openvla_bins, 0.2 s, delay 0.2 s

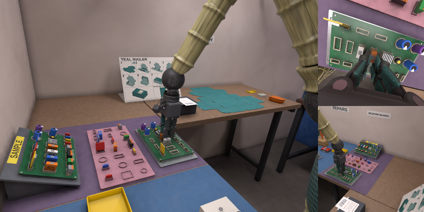R 34 113 819, -8 93 37, -42 -37 83, 11. Base. Camera 448, 6 -93 -37

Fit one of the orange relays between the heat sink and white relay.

128 132 129 128 128 128 0 128 128 128
